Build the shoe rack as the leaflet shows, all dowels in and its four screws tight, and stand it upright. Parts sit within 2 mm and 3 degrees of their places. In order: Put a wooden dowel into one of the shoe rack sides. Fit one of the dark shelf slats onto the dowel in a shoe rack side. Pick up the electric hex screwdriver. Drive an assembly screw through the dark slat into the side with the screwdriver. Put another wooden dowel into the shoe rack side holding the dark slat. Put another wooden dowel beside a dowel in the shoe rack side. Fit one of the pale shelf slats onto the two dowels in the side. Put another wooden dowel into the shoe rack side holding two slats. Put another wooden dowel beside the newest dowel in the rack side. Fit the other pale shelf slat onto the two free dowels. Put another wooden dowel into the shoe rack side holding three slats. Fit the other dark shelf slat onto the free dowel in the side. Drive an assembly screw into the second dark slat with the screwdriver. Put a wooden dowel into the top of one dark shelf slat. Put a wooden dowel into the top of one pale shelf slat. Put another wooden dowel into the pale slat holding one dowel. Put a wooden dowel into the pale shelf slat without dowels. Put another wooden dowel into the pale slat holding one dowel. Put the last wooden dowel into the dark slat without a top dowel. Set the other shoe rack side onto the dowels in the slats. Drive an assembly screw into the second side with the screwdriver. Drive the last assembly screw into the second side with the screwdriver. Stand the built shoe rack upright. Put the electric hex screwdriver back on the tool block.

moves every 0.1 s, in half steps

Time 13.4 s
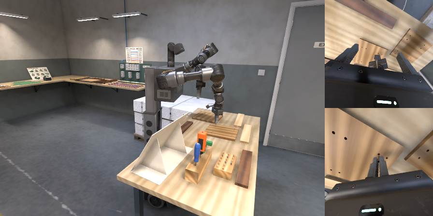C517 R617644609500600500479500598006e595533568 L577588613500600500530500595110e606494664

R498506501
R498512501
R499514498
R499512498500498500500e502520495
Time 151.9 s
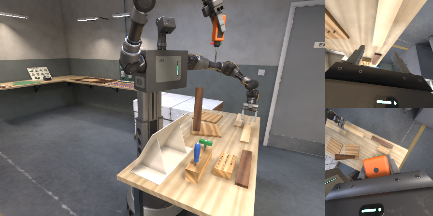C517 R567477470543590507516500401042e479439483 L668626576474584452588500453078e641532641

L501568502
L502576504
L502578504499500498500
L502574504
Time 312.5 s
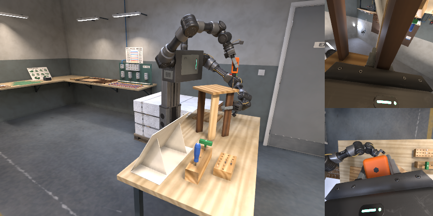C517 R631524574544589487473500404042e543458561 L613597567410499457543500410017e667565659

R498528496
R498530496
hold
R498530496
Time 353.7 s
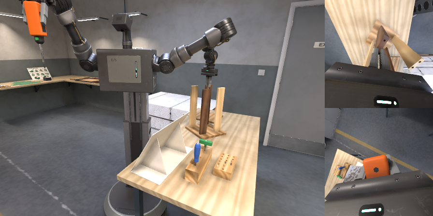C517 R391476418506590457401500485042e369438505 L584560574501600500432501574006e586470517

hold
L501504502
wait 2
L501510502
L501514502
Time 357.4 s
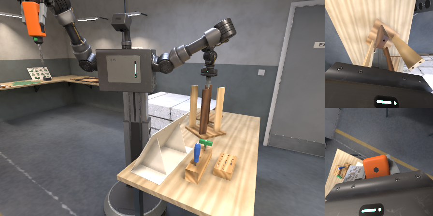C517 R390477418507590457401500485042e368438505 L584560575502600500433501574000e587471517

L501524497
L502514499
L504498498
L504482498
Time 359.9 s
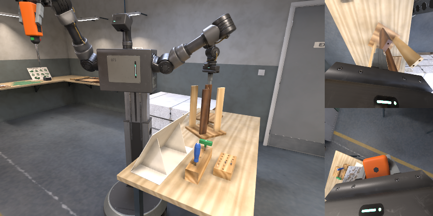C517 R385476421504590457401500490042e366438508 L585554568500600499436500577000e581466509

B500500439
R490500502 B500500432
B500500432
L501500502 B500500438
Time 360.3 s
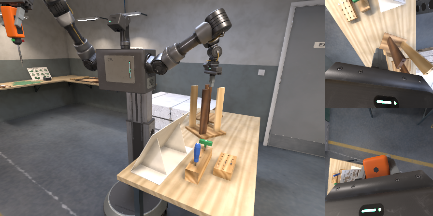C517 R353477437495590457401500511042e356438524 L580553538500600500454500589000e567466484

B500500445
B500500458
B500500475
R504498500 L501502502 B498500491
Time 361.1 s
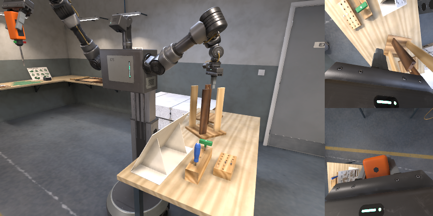C517 R344477453491590458402500522042e355438543 L580554529500600500464500593000e559466476

B448500496
B440500495
B436500494
B435500494
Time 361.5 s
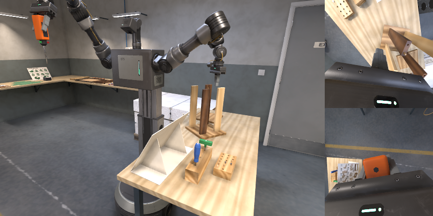C517 R356476481490590458403500523042e366438566 L594554554500600499465501594000e570466496

B436500494
B438500495
B443500495
B453500496
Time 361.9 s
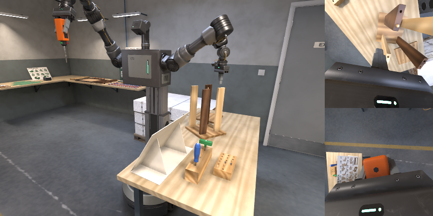C517 R368476505489590457403500525042e379438590 L606554574500600499466501594000e581466518

B462500497
L497498493 B474500498
B487500499
hold
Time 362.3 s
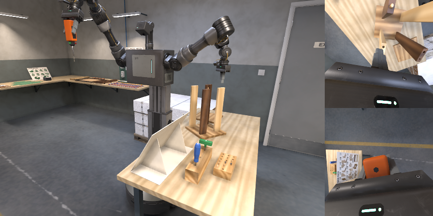C517 R372476515489590457403500525042e384438602 L610554582500600499467501594000e586466527

hold
hold
hold
hold
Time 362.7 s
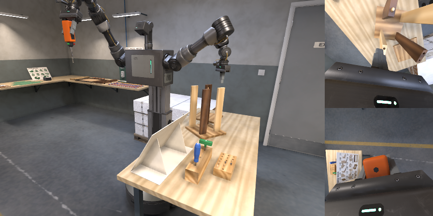C517 R371477513489590458403500525042e384438601 L610553581500600500467500594000e586466527

hold
hold
hold
hold
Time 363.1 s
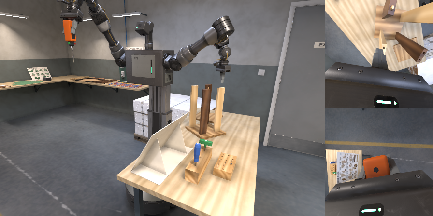C517 R371476513489590458403500525042e384438601 L610553581500600499467500594000e586466527

hold
L501500502500500500521
L498500496500498500500
L496502484500496500500
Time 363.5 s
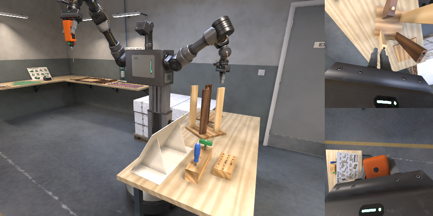C517 R371476513489590458403500525042e384438601 L610554580500600499466500594016e586466527

L489504463500492500500
L482506447499488498500
L477510427501484497500
L472512416501480497500
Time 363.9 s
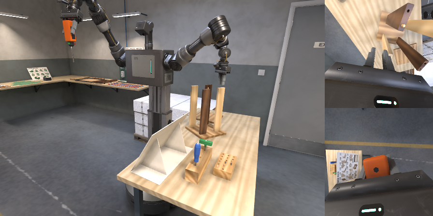C517 R371476513489590458403500525042e384438601 L606555569501600500458500591021e579467519

L471518402501476497500
L468524394499474498500
L469532392499472498500
L468536390499470498500
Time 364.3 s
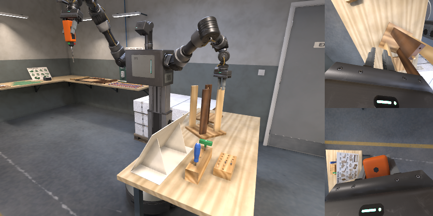C517 R371476513489590458403500525042e384438601 L600560551502600501444501583021e561470505

L470542391499470498500
L471546393499470498500
L474552394498470496500
L475556396498470496500
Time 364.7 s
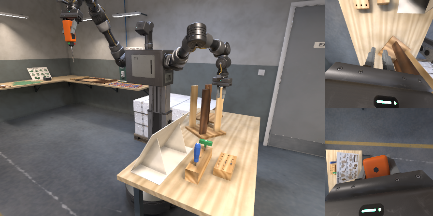C517 R371476513489590458403500525042e384438601 L594569529504600502428501569021e544479496

L476560400497468499500
L478564403497468499500
L481570406497468499500
L482574408497468497500
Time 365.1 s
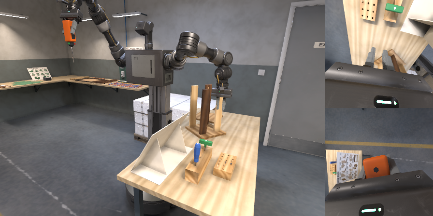C517 R371476513489590458403500525042e384438601 L589584507504600503413502549021e533489490

L484580409497466499500
L487580415497466499500
L488586418497464499500
L490588422497464499500e503548492
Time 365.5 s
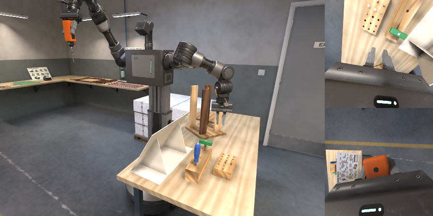C517 R371476513489590458403500525042e384438601 L585601490504600504404503527021e529501488

L491594426496462500500
L493596429496462500500
L496598437496462500500
L497596441494464500500
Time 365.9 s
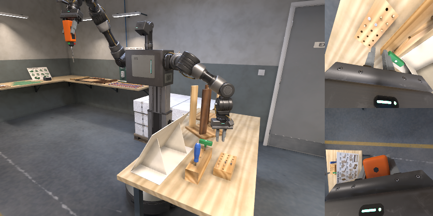C517 R371476513489590458403500525042e385439601 L583621477502600503400502502021e533513487

L499588451494466502500
L502574462494470502500
L505558474496478502500
L503540481496484502500
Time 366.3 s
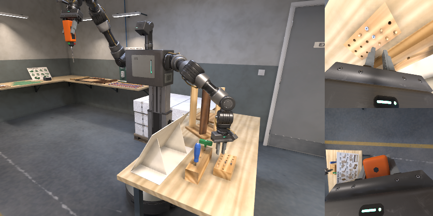C517 R371476513489590458403500525042e385439601 L583636470500600501401500483021e540524487

L502526488498490501500e507526506
L501514493497492499500e496524502
L501506497
hold
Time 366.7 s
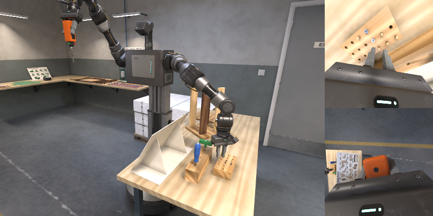C517 R371476513489590458403500525042e384439601 L583639468500600500402500478021e540528488

hold
L501500502
hold
hold
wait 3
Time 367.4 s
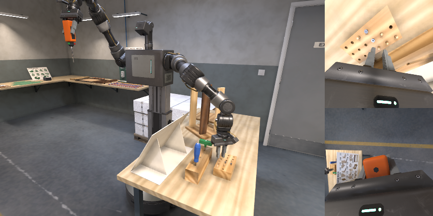C517 R371476513489590458403500525042e385438601 L583639468500600500402500478021e540528488

L502506499
L502512499501500502500e502522504
L502518499e504526505
L502520499e502528506
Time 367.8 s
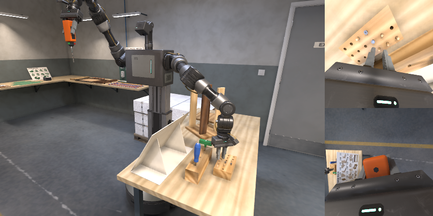C517 R371476513489590458403500525042e385438601 L583641468500600500402500479021e541532489

L500518500e500524504
L501516502e493526505
L500512500e495522504
L500510500e497518503
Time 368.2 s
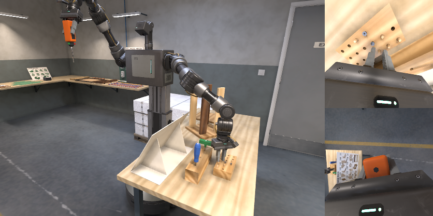C517 R371476513489590458403500525042e384438601 L583644468500600500402500478021e540537489

L500506500
hold
hold
L500498500500500500479
hold
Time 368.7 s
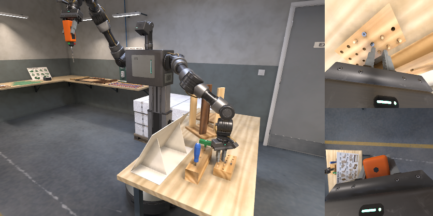C517 R371476513489590458403500525042e385439601 L583645468500600500402500479021e540538490

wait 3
L501500502
hold
hold
L500492500
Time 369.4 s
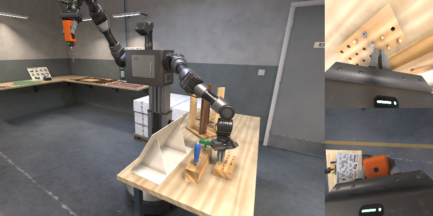C517 R371476513489590458403500525042e385439601 L583645468500600500402500479006e540538490

L501480502
L502462504
L502446510
L510436530500498500500
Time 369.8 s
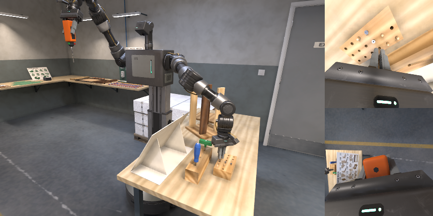C517 R371476513489590458403500525042e385439601 L584639469500600500402500479006e538533488

L518432553500494500500
L526430574500492500500
L528426584500492500500
L529422587501492502500
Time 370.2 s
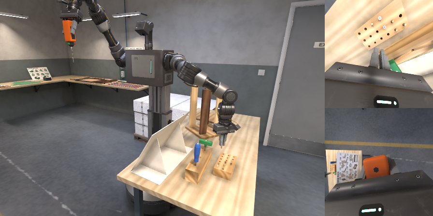C517 R371476513489590458403500525042e385439601 L588624481500600499403500474006e536523487

L528420590503492501500
L526420591503492501500
L525420592502490499500e526446505
L526418591500490500500e541424509
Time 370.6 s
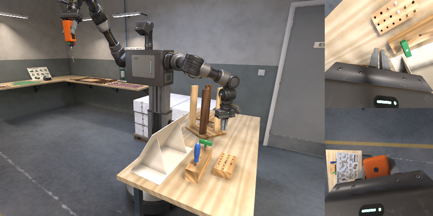C517 R371476513489590458403500525042e385438601 L593608499500600500405500469006e540513487

L525420592501490502500e553416517
L523420594501492502500e558408526
L523422594503492501500e553422528
L522420595502490499500e549434530
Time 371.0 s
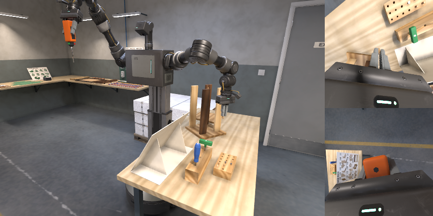C517 R371476513489590458403500525042e385439601 L597594515500600499407499463006e550496492

L522420595502490499500e549428536
L520422596501488502500e553428541
L520424596501488502500e553442541
L521424599503488501500e551442546
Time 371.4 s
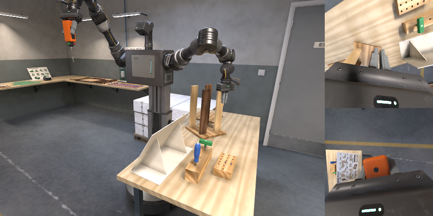C517 R371476513489590458403500525042e384438601 L602577536500600499410500455006e561483499

L521428599502490499500e548436554
L520430602502488499500e551444557
L517432605500486500500e554456558
L516436608503484501500e550446568
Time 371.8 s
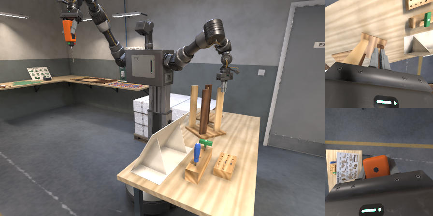C517 R371476513489590458403500525042e384438601 L605562555501600499414500448006e571472510

L517444610503484501500e550448575
L515456606503484501500
L512470599503484501500
L509488581502484499500
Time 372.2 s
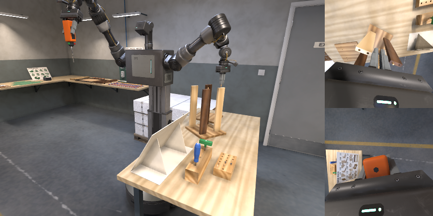C517 R371476513489590458403500525042e384438601 L608554573500600499420500440006e581464524

L507502560502486499500e546512537
L504508542502490499500e536518524
L502506527500494500500e526514515
L501504513e513506510
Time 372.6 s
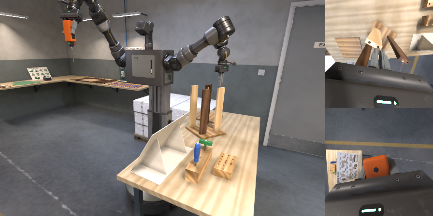C517 R371476513489590458403500525042e384438601 L609554585500600500425500433006e588466530

L500502506
hold
hold
hold
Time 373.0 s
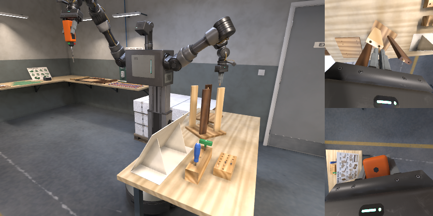C517 R371476513489590458403500525042e385438601 L609554586500600500426500433006e589466530

L500506500
L502510499501498502500
L502512499
L503512501
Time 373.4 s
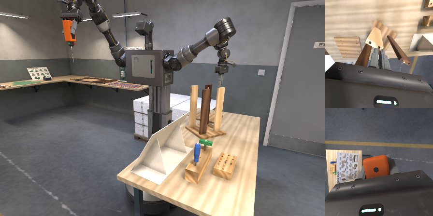C517 R371476513489590458403500525042e385438601 L609556586499600500426500432006e590467530

L500514500
L500516500
L500514500
L501510502
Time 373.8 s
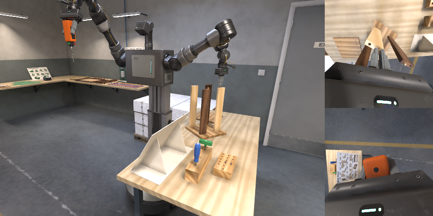C517 R371476513489590458403500525042e385438601 L609559586500600500426500432006e591469530

L501508502
hold
L500504500500500500500
hold
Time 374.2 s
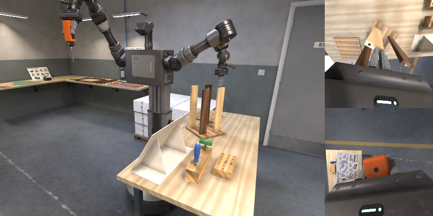C517 R371476513489590458403500525042e385438601 L609560586500600500426500432006e592470530

hold
hold
L500508500
L501514502
L501510502
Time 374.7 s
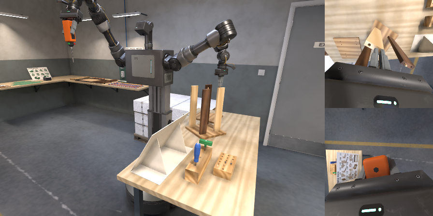C517 R371476513489590458403500525042e385438601 L609560586500600500426500432006e592470530

L500504500500500500510
L502502499500500500509
hold
hold
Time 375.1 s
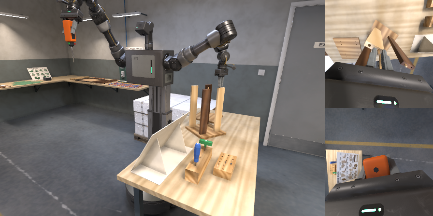C517 R371476513489590458403500525042e385439601 L610561585500600500427500432015e592470530

L498498501
L499490503
L499484503
L501484502
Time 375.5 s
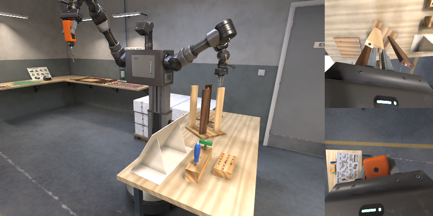C517 R371476513489590458403500525042e385438601 L609559586500600500426500432015e591469530

L500488500
L500490500
L500488500
hold
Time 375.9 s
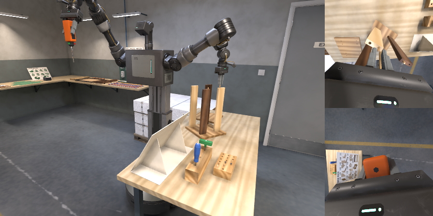C517 R371476513489590458403500525042e385438601 L609556585500600500426500432015e590468530

L501496502
hold
L501500502500500500485
hold
L500500500
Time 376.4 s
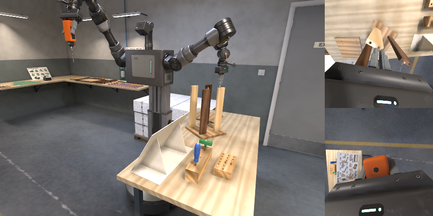C517 R371476513489590458403500525042e385438601 L609556586500600500426500432000e590467530

hold
L500504500
L500514500
L501524502
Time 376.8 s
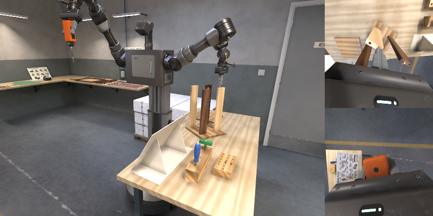C517 R371476513489590458403500525042e385438601 L609557585500600500426500432000e590468530

L501530502
L501536502
L500540500
L502540499
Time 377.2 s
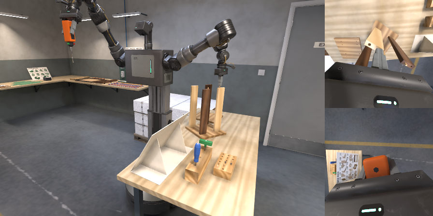C517 R370476513489590458403500525042e384438601 L609560586501600500426501432000e592470530

hold
hold
hold
hold
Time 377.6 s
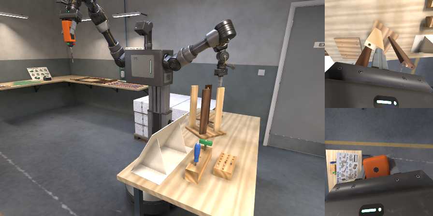C517 R370477513489590458403500525042e384438601 L609560586502600500426501432000e592470530

L504522498
L504512498
L504490498
L502470495501502502521
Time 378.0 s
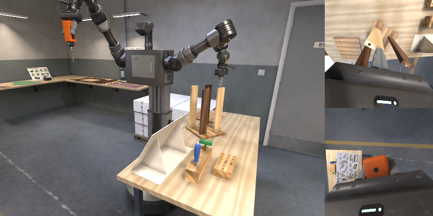C517 R371476513489590458403500525042e385439601 L609560586500600500426500432000e592470530

L496458469504506498500
L483462442506512498500
L474480411507518495500
L473500397508522494500
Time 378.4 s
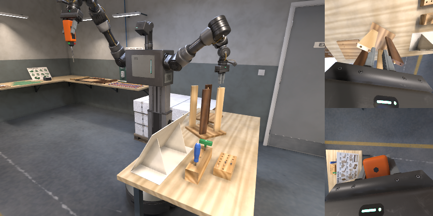C517 R371476513489590458403500525042e385438601 L607553576502600503422504438021e579467520

L475516387508522494500
L479526385507522495500
L479536390505520496500
L478542392505518496500
